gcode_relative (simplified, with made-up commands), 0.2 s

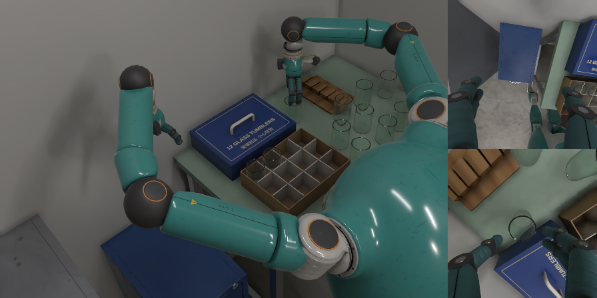R 556 -293 920, 0 1 -100, -77 63 1, 65, tips 0 -41 145, 12 40 147, -12 41 147. L 540 255 1075, 0 0 -100, 0 -100 0, 126, tips 0 75 145, 12 -74 147, -12 -74 147. Base. Camera -235 689 1968, 53 -45 -72, -70 -70 -8

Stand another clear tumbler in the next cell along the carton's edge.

T1 G91 G1 X-0.2 Y-0.5 Z-2.1 A0.0 B0.0 C0.0 S65.2
